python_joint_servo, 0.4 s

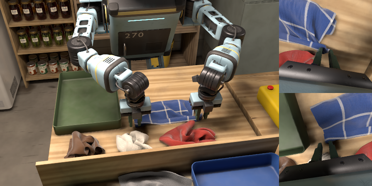R joints 116 13 -88 56 92 -96 43, 618 -115 29, -14 -1 -99, -1 100 -1, 22. L joints 116 18 -87 58 92 -96 40, 619 152 28, -15 0 -99, 0 100 0, 22. Torso joints 369. Base. Camera 1441 -201 832, -78 10 -62, 14 99 -1
right.servo_j([2.033, 0.229, -1.539, 0.975, 1.599, -1.668, 0.744])
right.gripper.move(0.022)
left.servo_j([2.022, 0.315, -1.522, 1.014, 1.600, -1.674, 0.702])
left.gripper.move(0.022)
torso.move(0.369)
base.move(0.000, 0.000, 0.000)

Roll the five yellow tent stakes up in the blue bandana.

right.servo_j([2.051, 0.231, -1.529, 0.973, 1.605, -1.690, 0.741])
left.servo_j([2.040, 0.316, -1.512, 1.012, 1.605, -1.696, 0.699])
